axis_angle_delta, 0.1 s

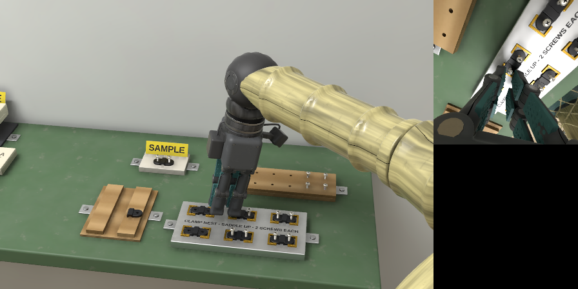R 820 -8 845, -10 15 -98, -85 -52 1, 13. Camera -6 -358 1533, 77 34 -54, 41 -91 0

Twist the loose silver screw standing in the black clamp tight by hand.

position: 0.0 0.0 0.1; rotation: 0.03 0.00 1.00 0.5; gripper: 0.0
